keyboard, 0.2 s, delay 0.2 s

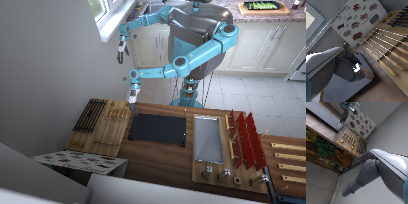R -288 704 1084, 0 100 0, -41 0 -91, 96, tips 15 -12 123, 21 106 124, 4 106 125. L -188 790 635, -2 100 0, 19 0 98, 23, tips 15 -27 125, 24 -65 126, 7 -65 126. Base. Camera 921, -6 76 64, 100 8 0

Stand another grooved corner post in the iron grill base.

L> d4 r32 s4 z16 thumb 0 5 0 index 0 -7 0 middle 0 -7 0
